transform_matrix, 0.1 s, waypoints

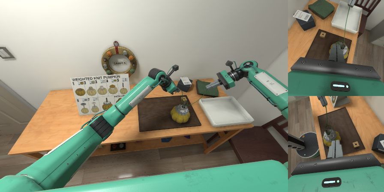R 604 -478 288, 11 74 -66, 99 -16 -1, 1. L 607 -278 281, 14 -72 -68, -98 -17 -1, 1. Base. Camera 135 -13 761, 68 -7 -73, -11 -99 0
right matrix: 0.111 0.987 0.114 0.604 0.653 -0.159 0.740 -0.478 0.749 -0.008 -0.663 0.288; gripper: 0.001
left matrix: 0.111 -0.985 0.136 0.607 -0.668 -0.175 -0.723 -0.278 0.736 -0.010 -0.677 0.281; gripper: 0.001
base: 0.000 0.000 0.000

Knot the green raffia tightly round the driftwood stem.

right matrix: 0.111 0.987 0.117 0.625 0.654 -0.161 0.739 -0.473 0.748 -0.006 -0.664 0.280; gripper: 0.000
left matrix: 0.110 -0.984 0.139 0.626 -0.667 -0.177 -0.724 -0.276 0.737 -0.013 -0.676 0.269; gripper: 0.000
base: 0.000 -0.001 0.000
